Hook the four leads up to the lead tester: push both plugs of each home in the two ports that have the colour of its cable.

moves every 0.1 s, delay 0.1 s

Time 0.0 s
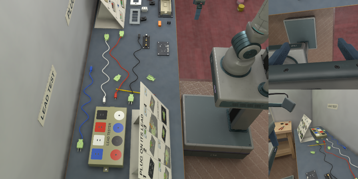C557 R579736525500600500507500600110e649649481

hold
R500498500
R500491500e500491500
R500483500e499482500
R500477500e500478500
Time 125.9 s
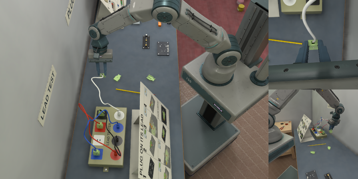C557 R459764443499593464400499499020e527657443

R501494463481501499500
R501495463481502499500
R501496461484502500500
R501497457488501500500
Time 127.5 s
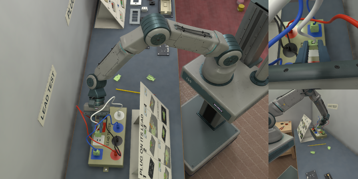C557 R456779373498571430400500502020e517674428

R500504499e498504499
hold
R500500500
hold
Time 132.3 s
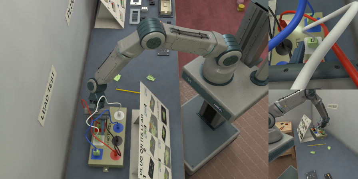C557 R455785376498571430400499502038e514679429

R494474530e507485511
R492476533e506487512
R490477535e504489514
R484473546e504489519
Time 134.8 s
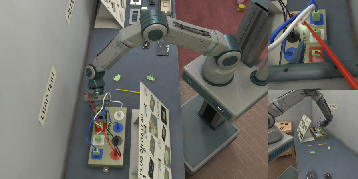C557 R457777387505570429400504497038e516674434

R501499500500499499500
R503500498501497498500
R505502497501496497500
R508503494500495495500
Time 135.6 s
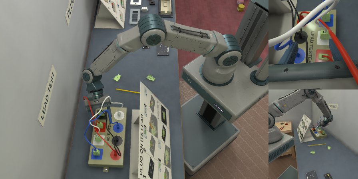C557 R462778383518569430402514488070e515677432

hold
hold
hold
hold
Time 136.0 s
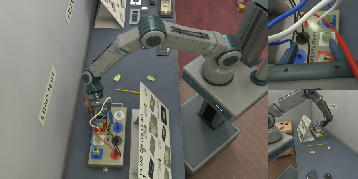C557 R463779383521569431402515486070e514678431

hold
hold
hold
hold
R501500500500501499500
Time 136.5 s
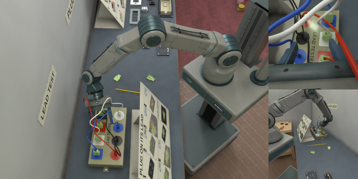C557 R463779382521569431402515486070e514678431

R503500501500501498469
R505499501501503497500
R507498501501504495469
R509497501501505494500
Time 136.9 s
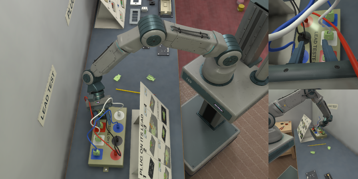C557 R464778383521569431402518489026e515677431

R510498501502506494500
R510498501502506495500
R509498501502505495500
R506498501501503496500
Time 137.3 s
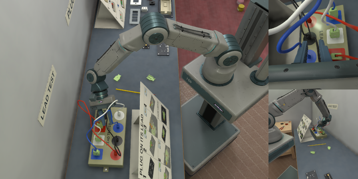C557 R468778383521569430404526498025e516674430

R503499500501502498500
R501500500500501499500
hold
hold
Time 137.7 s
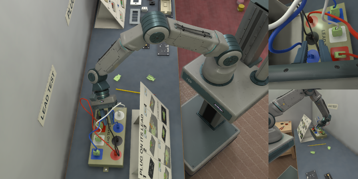C557 R470777383521569430404530500025e517673430

hold
hold
hold
R500499503
R499499505501500501500
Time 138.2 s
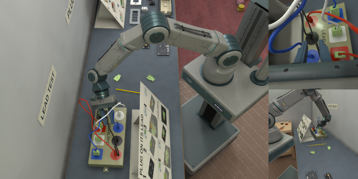C557 R470777383521569430404530500025e517673430

R498498510501500503500
R497497515501500504503
R495496519501501505500
R494496520502501506500e505492505
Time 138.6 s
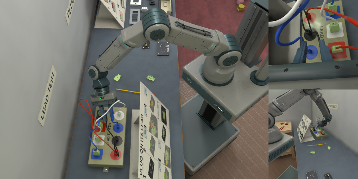C557 R468776388518570431403525501028e518671432

R492497519502501507500e505492504
R489498517502501508505
R485501514502501510500
R483504509503501511500
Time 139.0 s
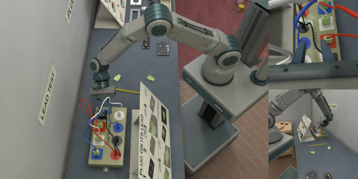C557 R464775396509574433401514503033e520668435

R484506503503501510500
R486508499502501508500
R490509496
R494510494501500502500
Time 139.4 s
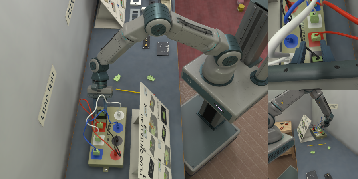C557 R458778397498576436400501505033e519669436

R497507494
R499504496
hold
hold
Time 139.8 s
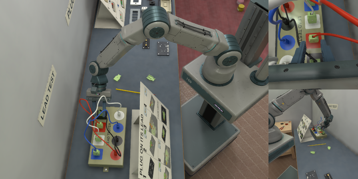C557 R457781396497577436400500504032e518671435

hold
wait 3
R500502498
R500505496
R500509493
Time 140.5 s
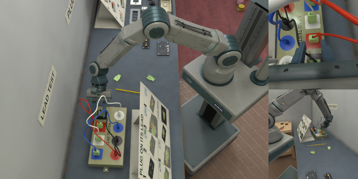C557 R457782395497577436400500504032e518671435

R499511492
R499512491
R500511492
R500509493
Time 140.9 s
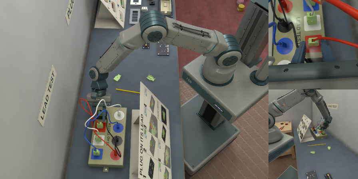C557 R456786391497577436400500504032e516675433

R500506495
R500504497
hold
R500500500
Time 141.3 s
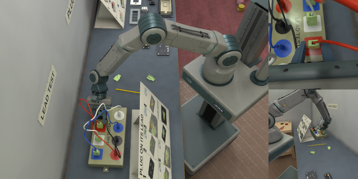C557 R456789390497577436400500504032e515677432

R500499500500500500468
hold
R500500500
hold
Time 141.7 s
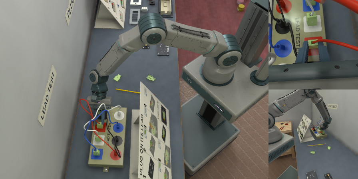C557 R456788390497577436400500504020e515677432

hold
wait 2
R500504500
R500508499501500500500
R500511499502500500500
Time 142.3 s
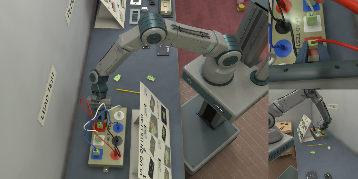C557 R456788390497577436400500504020e515677432

R500515498503500500500
R500517498
R500518498
R500518498503500499500
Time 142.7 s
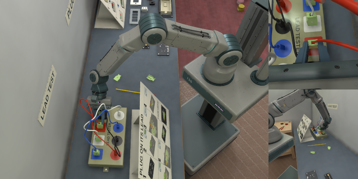C557 R456788390497577436400500504020e515677432

hold
R500512499502500500500
R500507499501500500500
R500503500500500500500
R500500500499500500500
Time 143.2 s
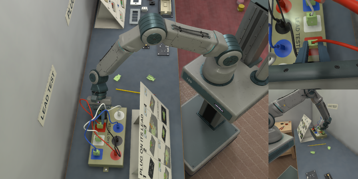C557 R456789390497577436400500504020e515677432

hold
R500499501
hold
hold
R500499500499501500514
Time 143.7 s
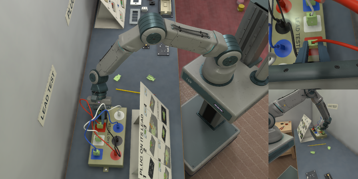C557 R456788390497577436400500504020e515677433

hold
hold
hold
R500500501
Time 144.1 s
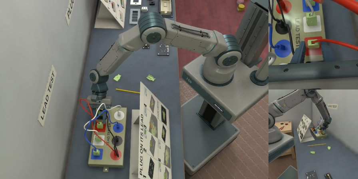C557 R456788390497576436400500505034e515676433

R500499502
R501495504
R501490508501499500500e504493498
R500485512
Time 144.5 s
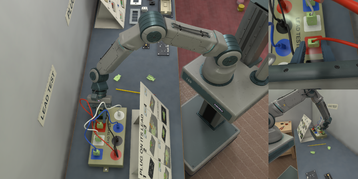C557 R457787391497576436400500505034e515676434

R500481514500500500500
R501479517
R501477519
R501476521500500500497
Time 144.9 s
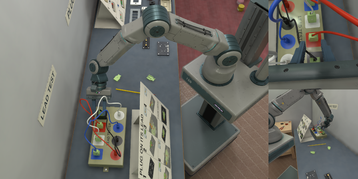C557 R457778398497577436400500505034e518670435

R501475523
R502474524
R502473524
R501474523
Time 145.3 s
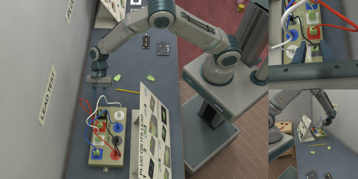C557 R458767408497577436400500505031e523663440

R501477521
R501483516
R500489510
R500494505
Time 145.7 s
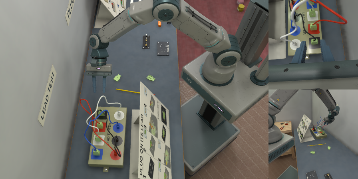C557 R458759416497577436400500505031e527658444

hold
hold
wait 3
R500500499
hold
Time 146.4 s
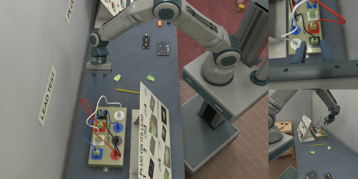C557 R458758417497577436400500505031e527657444

hold
hold
R502495499501500500500
R505487497503500500497
R509476494506501500500
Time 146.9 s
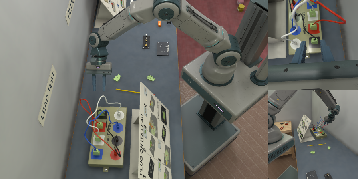C557 R458757416497577436400500505031e528657444

R513467491508501499500e527475482
R516461486510501499500e533473478
R518462479512501499500
R520469470513501499500
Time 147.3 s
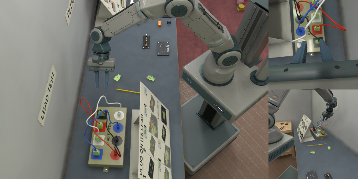C557 R463744412497584445400500507028e539647437

R521478462514501499500
R519487455515500499500
R517493451515500499500
R513498449515500499500
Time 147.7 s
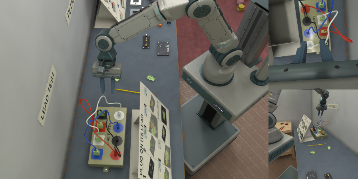C557 R472734397497593464400500508028e552640426

R509501448515500498500
R506504447515500498500
R504507446515500499500
R503509447514500499500e495528453
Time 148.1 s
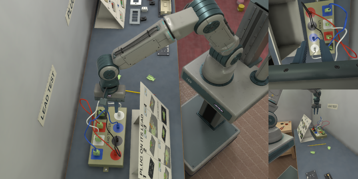C557 R476733375499599486400500508028e553644410

R503512449513500499500
R502519452513500499500
R501527457512500499500
R499534461510500499500
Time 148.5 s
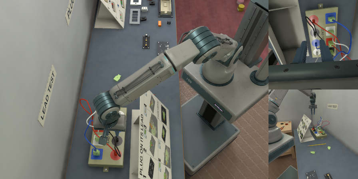C557 R477739352501600507400500508028e550658391

R498539465508500500500
R498543472506500500500
R499544479505500500500
R499544489503500500500
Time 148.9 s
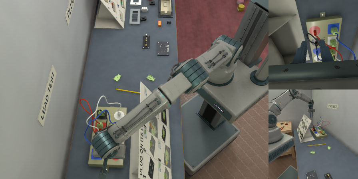C557 R476755337502598520400500508028e544680377

R499545497502500500500
R499543502
R500540504501500500500
R500534508502500500500
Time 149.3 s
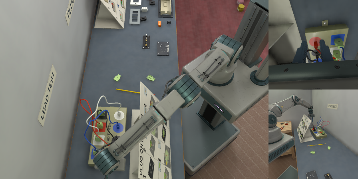C557 R475774335502597524400500508028e541694373

R500527511502500500500
R500520512502500500500
R501515511503500500500
R501510508
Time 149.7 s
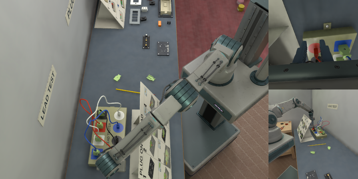C557 R476787339502596527400500508028e540698372

R500506505e502503497
hold
hold
hold
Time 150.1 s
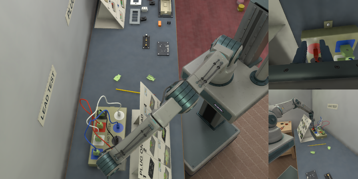C557 R476790341502596529400500508028e540700372

hold
R500501503501500500500
R500502506503500500500
R500504510504500499500
R501504513504500499500
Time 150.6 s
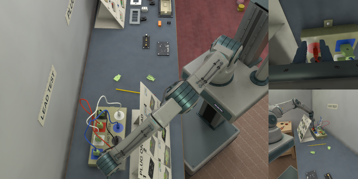C557 R476790342502595531400500508028e540700372

R500505515505500500500
R500504514505500500500
R500505514505500499500
R500505514505500499500
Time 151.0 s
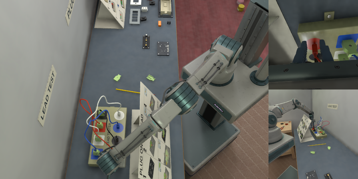C557 R476792348503593537400500508028e540701371

R500504512504500500500
R500503508503500500500
R500501504
hold
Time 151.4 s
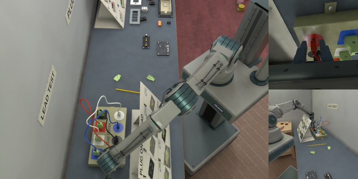C557 R476794353504590542400500508028e540702371

R500499500500500500472
hold
hold
R500500500
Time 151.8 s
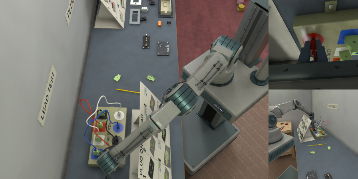C557 R476794353504590543400500508013e540702371

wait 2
R500502500
R500503500
R500507501499500500500
R500510501498500500500
R500513501
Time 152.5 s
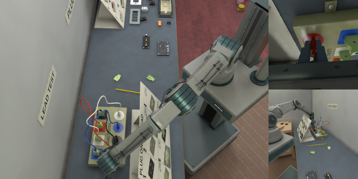C557 R476794353504590543400500508013e540703371

R500516501498500500500
R500518501
R500520501497500500500
R500520502
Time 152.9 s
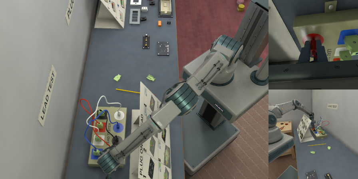C557 R476794353503590543400500508013e540703371

R500519502
R500514502498500499500
R500508501499500499500
R500504501500500499500
